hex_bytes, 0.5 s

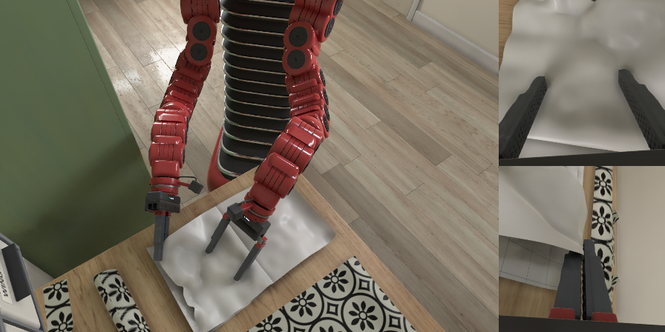R -197 760 285, -1 34 -94, -38 -87 -31, 2. L -54 779 279, -47 72 -51, -73 0 68, 80. Camera 1595, 0 82 57, 100 0 0

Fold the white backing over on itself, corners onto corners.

8038038048047FAC00FFF8008008017FF800801000
